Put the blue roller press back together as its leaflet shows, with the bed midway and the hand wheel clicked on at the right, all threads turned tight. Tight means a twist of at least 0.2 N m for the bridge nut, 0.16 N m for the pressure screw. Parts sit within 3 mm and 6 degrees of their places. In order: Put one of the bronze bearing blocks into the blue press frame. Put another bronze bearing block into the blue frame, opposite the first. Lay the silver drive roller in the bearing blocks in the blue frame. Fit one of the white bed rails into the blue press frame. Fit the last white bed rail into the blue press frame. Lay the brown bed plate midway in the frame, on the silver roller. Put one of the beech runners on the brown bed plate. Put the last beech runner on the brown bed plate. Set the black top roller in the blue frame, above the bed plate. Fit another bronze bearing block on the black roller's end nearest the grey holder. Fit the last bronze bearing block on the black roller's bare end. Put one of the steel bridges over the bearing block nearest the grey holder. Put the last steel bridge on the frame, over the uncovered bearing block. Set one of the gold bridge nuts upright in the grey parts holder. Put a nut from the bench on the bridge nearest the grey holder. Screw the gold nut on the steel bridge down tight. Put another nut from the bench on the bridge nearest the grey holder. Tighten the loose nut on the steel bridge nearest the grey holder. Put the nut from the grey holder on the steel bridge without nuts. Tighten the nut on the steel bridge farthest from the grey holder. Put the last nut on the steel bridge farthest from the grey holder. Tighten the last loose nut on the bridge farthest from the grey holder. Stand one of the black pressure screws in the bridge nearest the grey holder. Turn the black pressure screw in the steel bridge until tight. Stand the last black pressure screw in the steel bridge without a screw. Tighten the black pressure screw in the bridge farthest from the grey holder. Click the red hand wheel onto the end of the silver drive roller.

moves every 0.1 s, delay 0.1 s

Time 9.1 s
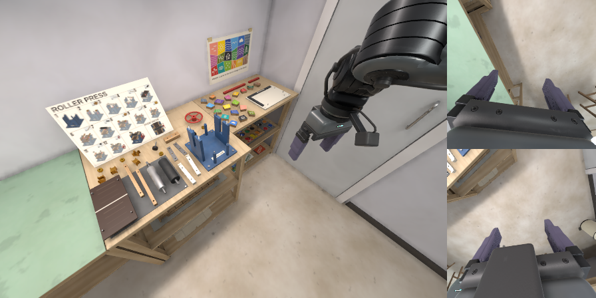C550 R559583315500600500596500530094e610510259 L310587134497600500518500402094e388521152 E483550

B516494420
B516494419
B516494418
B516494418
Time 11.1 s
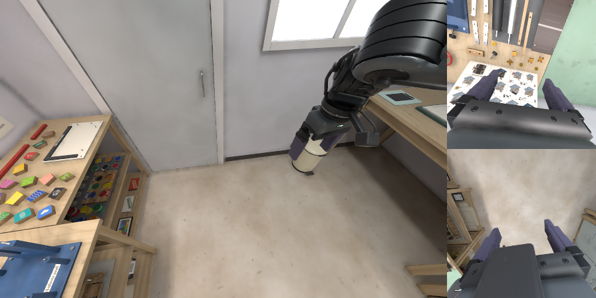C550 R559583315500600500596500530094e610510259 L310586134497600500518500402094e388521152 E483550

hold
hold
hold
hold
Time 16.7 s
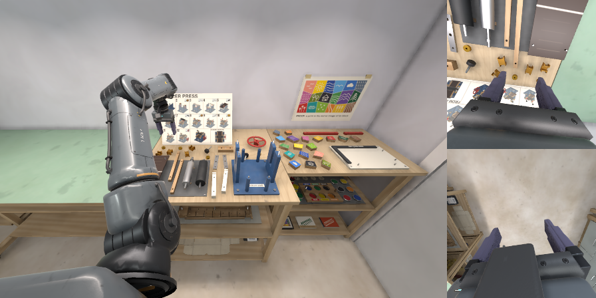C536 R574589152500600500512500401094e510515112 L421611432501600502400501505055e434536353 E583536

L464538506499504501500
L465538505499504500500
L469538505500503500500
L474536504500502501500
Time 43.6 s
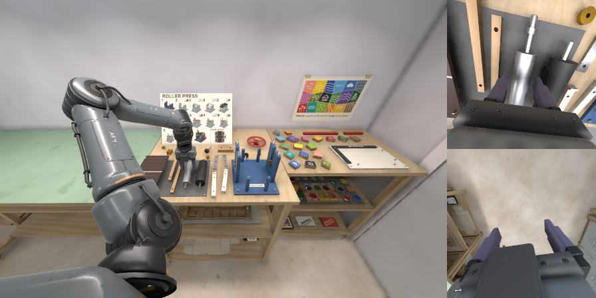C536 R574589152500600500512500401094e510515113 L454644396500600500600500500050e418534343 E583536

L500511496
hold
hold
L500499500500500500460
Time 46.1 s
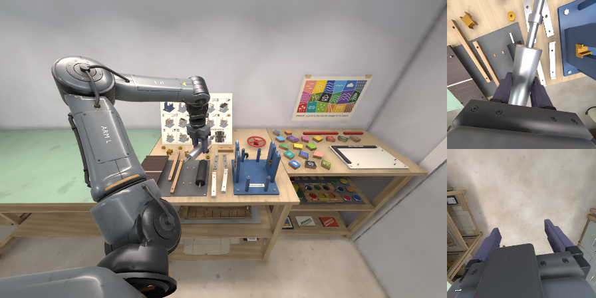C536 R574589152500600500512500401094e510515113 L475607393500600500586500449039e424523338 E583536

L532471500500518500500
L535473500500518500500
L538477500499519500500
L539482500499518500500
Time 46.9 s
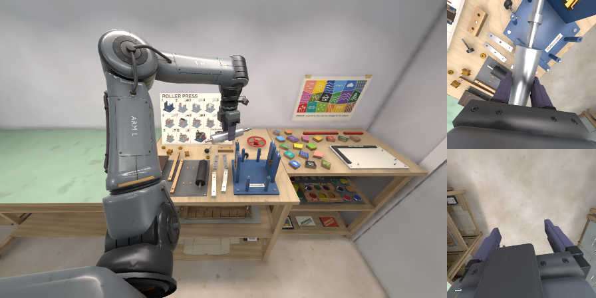C536 R574589152500600500512500401094e510515113 L508591393500600500544500410039e451512339 E583536

L543499500500518500500
L543501500500518500500
L544504500501518500500e535508505
L543509500501517499500
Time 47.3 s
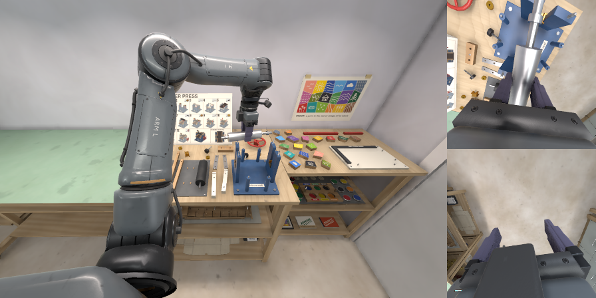C536 R574589152500600500512500401094e510515113 L527592392499600500517500401039e467514341 E583536

L534518500500512499500
L523524500500507500500
L512524500500503500500
L504518500
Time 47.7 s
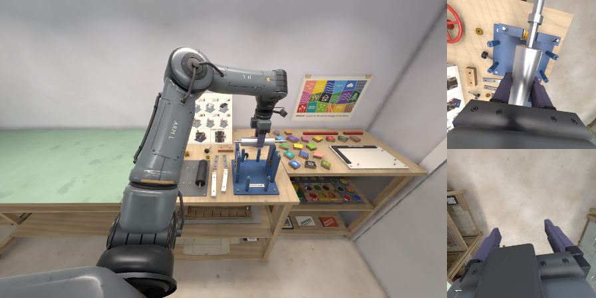C536 R574589152500600500512500401094e510515113 L540601392499600500501500400039e479519344 E583536

L500509500
hold
hold
hold
hold
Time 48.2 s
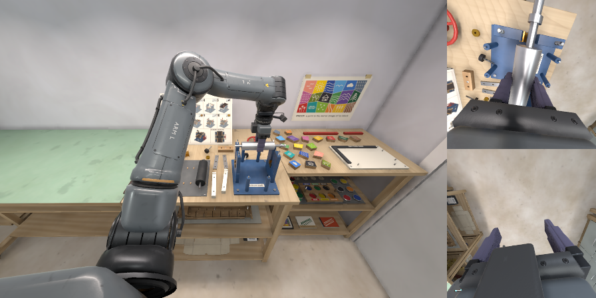C536 R574589152500600500512500401094e510515113 L541605392500600500501500400039e479521346 E583536

L499510501
L499522501
L499527500
L500525500
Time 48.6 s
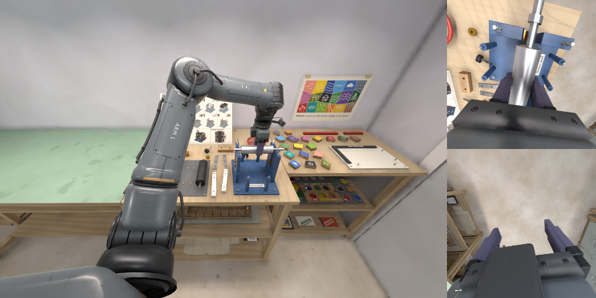C536 R574589152500600500512500401094e510515113 L540612392500600500501500400039e479523348 E583536

L500525501500501500500
L500524501
L500516500
L500508500
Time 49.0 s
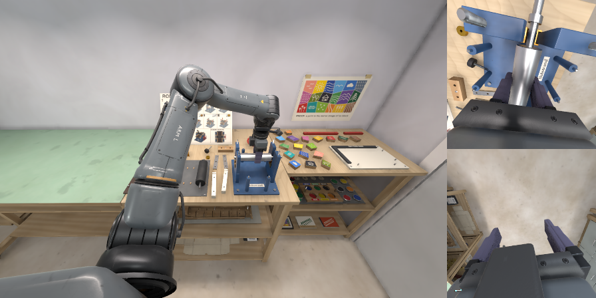C536 R574589152500600500512500401094e510515113 L540624392500600500500500400039e479529352 E583536

L500505500
L500504500
L500501501
hold
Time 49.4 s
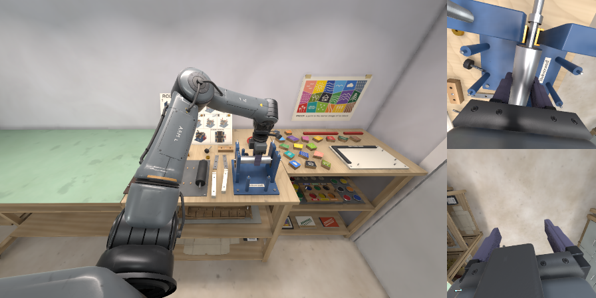C536 R574589152500600500512500401094e510515113 L540627392500600500500500400039e479531354 E583536

hold
hold
L501505500
L501512500
L500512500
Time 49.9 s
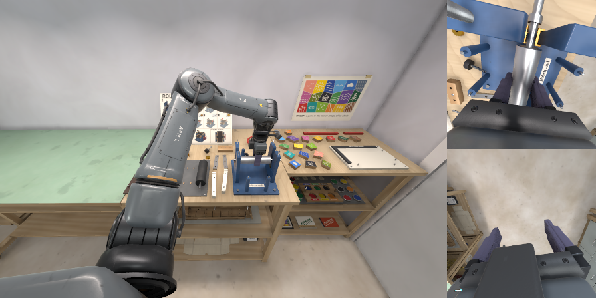C536 R574589152500600500512500401094e510515113 L540629392500600500500500400039e479532354 E583536

L500509501500500500514
L500504501
hold
hold
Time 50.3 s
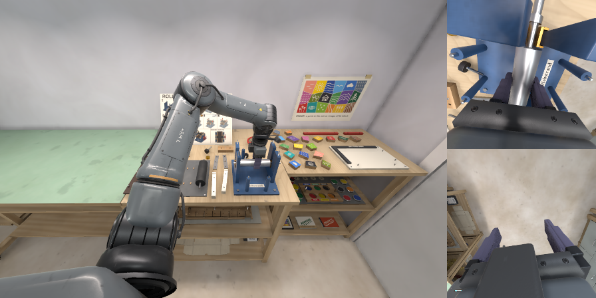C536 R574589152500600500512500401094e510515112 L540632392500600500500500400040e479533355 E583536

hold
hold
hold
hold
L500489500
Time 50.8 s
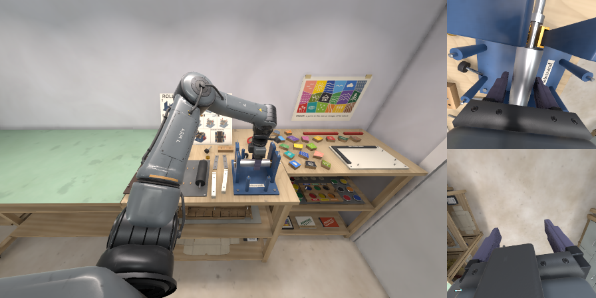C536 R574589152500600500512500401094e510515113 L540632392500600500500500400053e479533355 E583536

L500476500
L500465500500499500500
L498460499500497500500
L493458498500492500500
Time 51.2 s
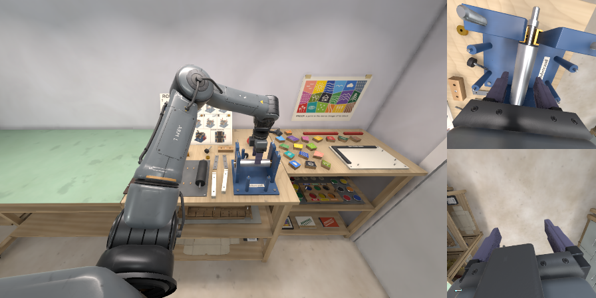C536 R574589152500600500512500401094e510515112 L540621392500600500501500400053e478529352 E583536

L488459496500487500500
L484465495500484500500
L481472494499483500500e481492496
L477478492499482501500e477495498
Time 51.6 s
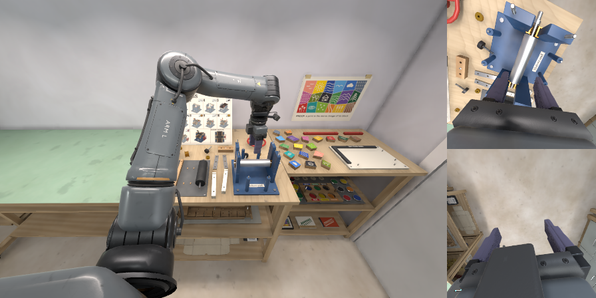C536 R574589152500600500512500401094e510515112 L534604390501600500521500402053e472521348 E583536

L473483491500482501500e474495497
L471488491500482501500e472491492
L470492491500482500500e471492491
L469496490500483500500
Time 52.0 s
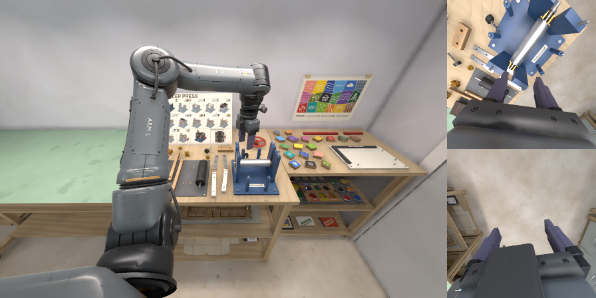C536 R574589152500600500512500401094e510515112 L522597387500600500548500412053e461518346 E583536

L468500490500483501500e469499494
L469504490499482501500e471497491
L470508490499482500484e470501493
L471513490500482500500
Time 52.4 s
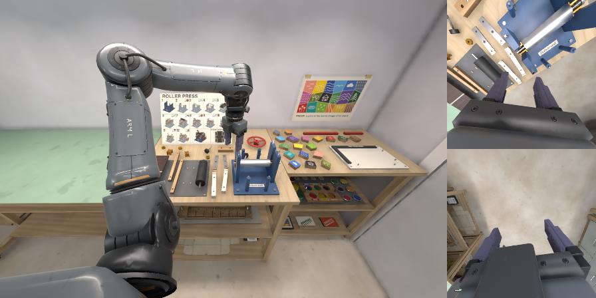C536 R574589152500600500512500401094e510515112 L509597382500600500570500428053e446517343 E583536

L473517491500482500500
L476521493500483500500
L479524494500483500500
L483527494500482501500
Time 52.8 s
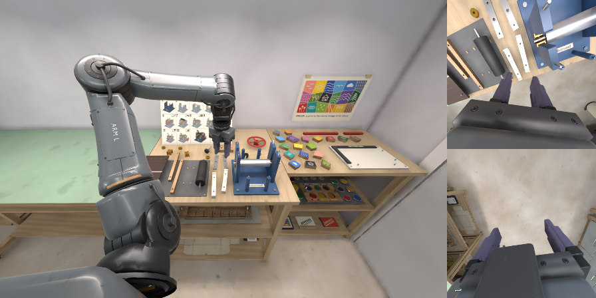C536 R574589152500600500512500401094e510515112 L497606379501600500587500450037e433522342 E583536

L486529495500482501500
L488530496500483500500
L490531497500483500500
L492532498500482500500
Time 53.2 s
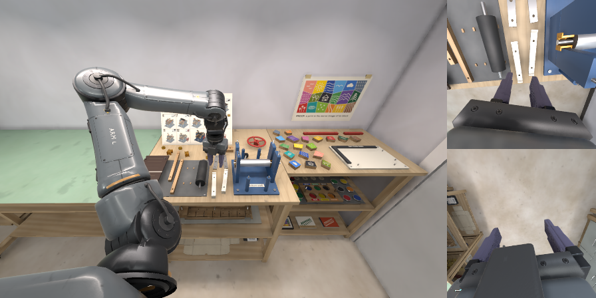C536 R574589152500600500512500401094e510515112 L491619376500600500597500475037e427529345 E583536

L493534498500483500500
L494537498500486500500
L496538499500489500500
L497532499500493500500
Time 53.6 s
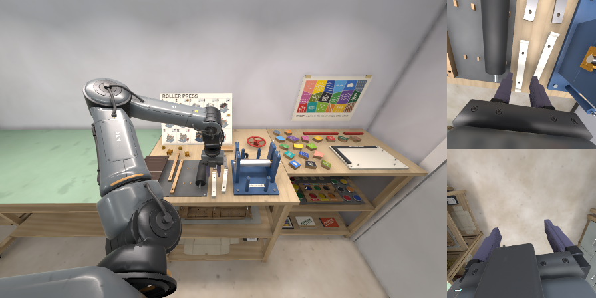C536 R574589152500600500512500401094e510515113 L488635376500600499600500499037e425535348 E583536

L499521500
L500510500
L500503500
hold
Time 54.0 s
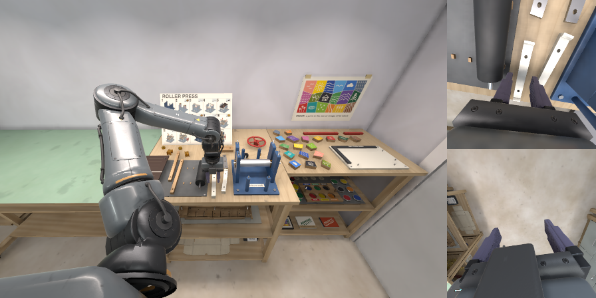C536 R574589152500600500512500401094e510515113 L488643376500600500600500503037e426539351 E583536

hold
hold
L500508500
L501516500
L501519499501501500500
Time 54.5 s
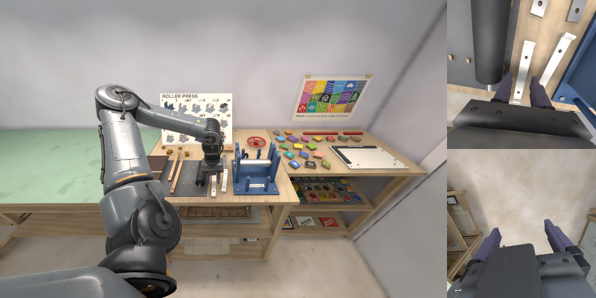C536 R574589152500600500512500401094e510515113 L488645375500600500600500503037e426540352 E583536

L500517499
L500510499
L500503500
hold
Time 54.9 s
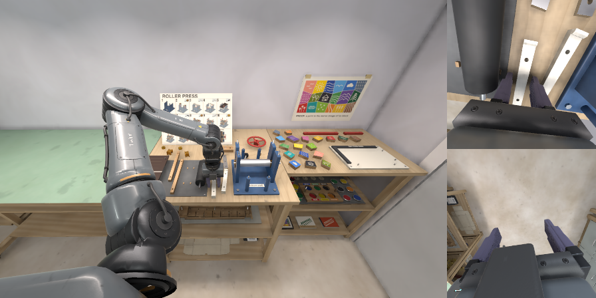C536 R574589152500600500512500401094e510515113 L488651375500600500600500502037e428542354 E583536

L500500500500500500463
hold
hold
hold
hold
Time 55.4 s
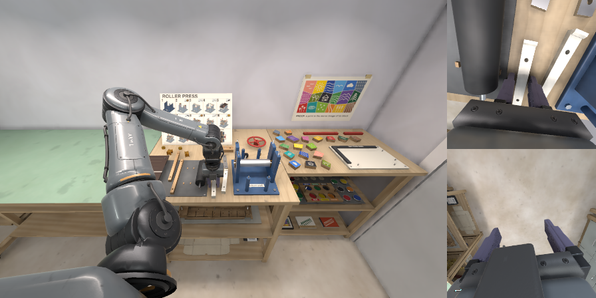C536 R574589152500600500512500401094e510515113 L488651375500600500600500502019e428542354 E583536

hold
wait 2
L500488501
L499474501500501500500
L499462502500506500500
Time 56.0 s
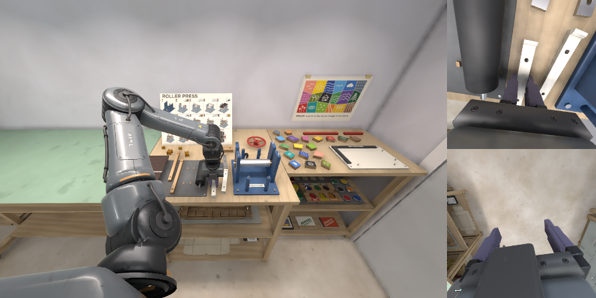C536 R574589152500600500512500401094e510515113 L488649375500600500600500502019e428541353 E583536

L499456504500510500500
L498456507499514500500
L496459511499517500500
L496463516500518500500
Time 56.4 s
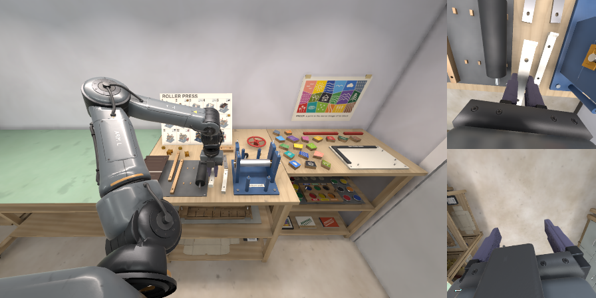C536 R574589152500600500512500401094e510515113 L487631377500600500599500488019e424534347 E583536

L498467522500518500500
L502473528500518500500
L506477532500519500500
L513480532500519500500
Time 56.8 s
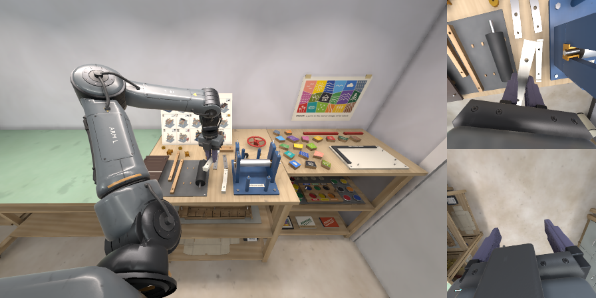C536 R574589152500600500512500401094e510515113 L486616387501600500592499461019e428526343 E583536

L520481530501518500500
L525483527501518500500
L528484524500518500500
L530485522500519500500
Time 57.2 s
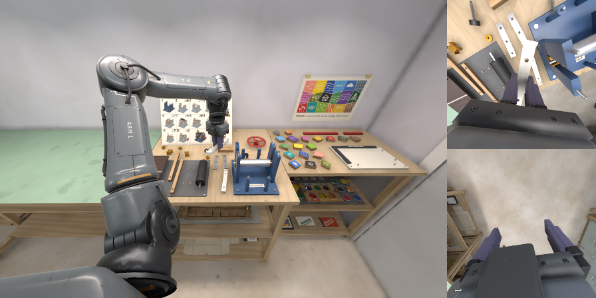C536 R574589152500600500512500401094e510515113 L495608400500600500577500436019e442522346 E583536

L532486520501519500500
L534486518501518500500
L536487517500518500500
L537490515500518500500
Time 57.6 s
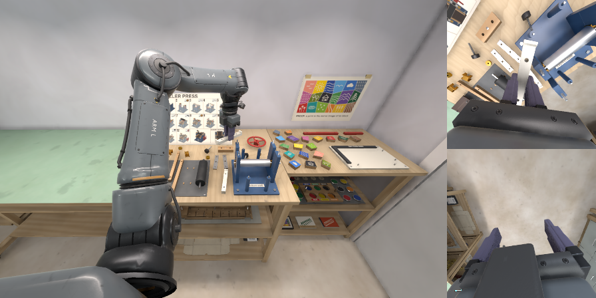C536 R574589152500600500512500401094e510515113 L509601409500600500556500417019e462520348 E583536

L538493513500518499500
L538499512501518499500
L537506511501518500500
L533518509500518500500
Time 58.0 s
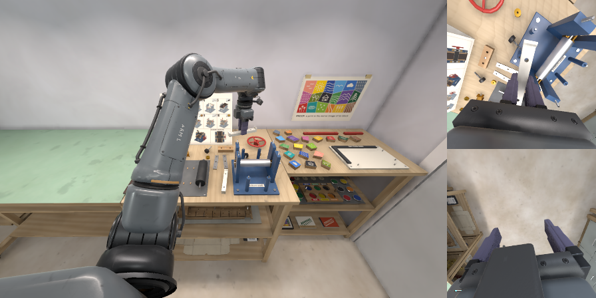C536 R574589152500600500512500401094e510515113 L525598415500600500531500405019e482523347 E583536

L527529508500518499500
L517537505500514499500
L509540503501509499500
L504534501501505499500
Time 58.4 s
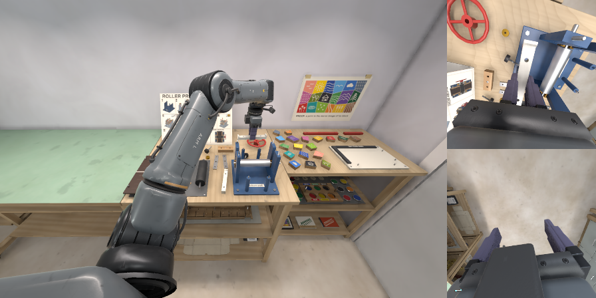C536 R574589152500600500512500401094e510515113 L537610418500600499505499400019e493531349 E583536

L501524500
L500512500500500500500
hold
hold
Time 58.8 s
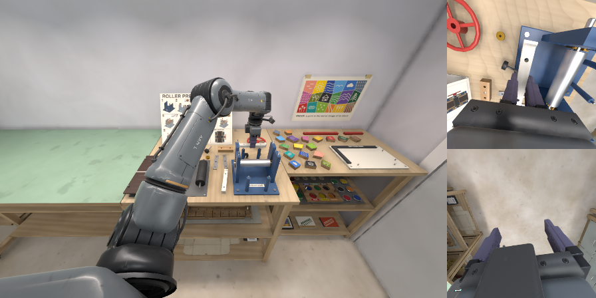C536 R574589152500600500512500401094e510515113 L538621418500600500500500400019e492535352 E583536

hold
hold
L500504501
L500508502500501500500
L499508501
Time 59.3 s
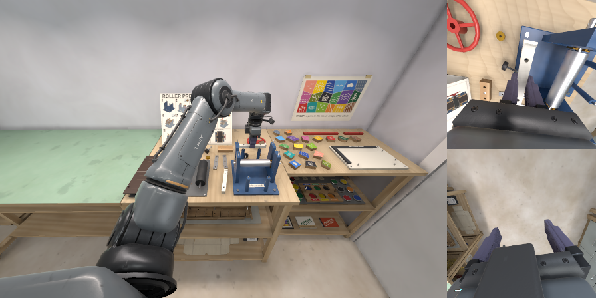C536 R574589152500600500512500401094e510515113 L538622418500600500500500400019e493535352 E583536

L499505500
L500504500
L500505500
L500504501
